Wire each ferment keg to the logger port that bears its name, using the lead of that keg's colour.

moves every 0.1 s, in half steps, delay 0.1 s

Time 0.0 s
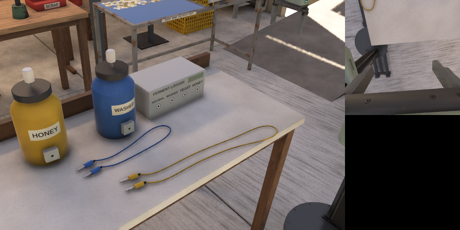C535 R614615562500600500438500579110e684545505

hold
B502500500
B508500500
B517500500
B525500500
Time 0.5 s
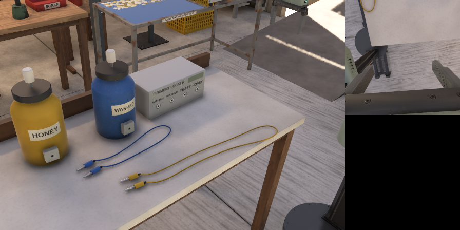C535 R612615560500600500438500579110e683545505

B533500500
B540500500
B547500500
B553500500
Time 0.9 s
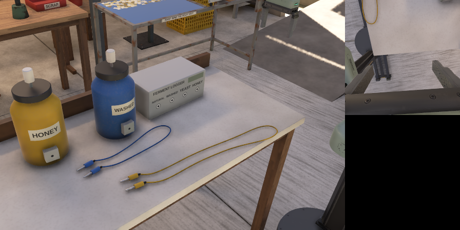C535 R600615551500600500438500579110e672545496

B558500500
B562500500
B565500500
B568500500
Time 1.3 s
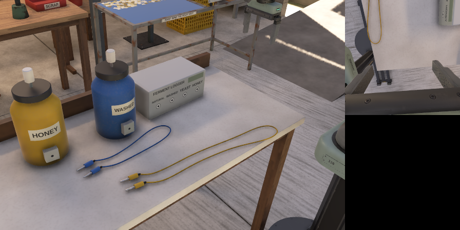C535 R579615535500600500438500579110e652545481

B569500500
B570500500
B570500500
B568500500
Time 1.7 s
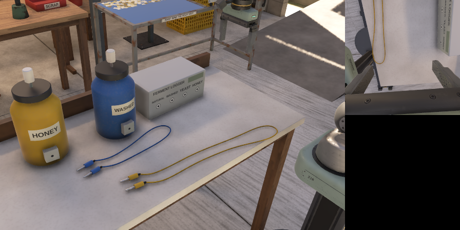C535 R555615516500600500438500579110e628545462

B566500500
B562500500
B558499500
B553499501
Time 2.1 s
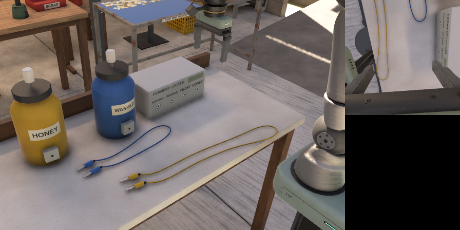C535 R533615498500600500438500579110e605545444

B547501501
B541501500
B534499499
B526499500
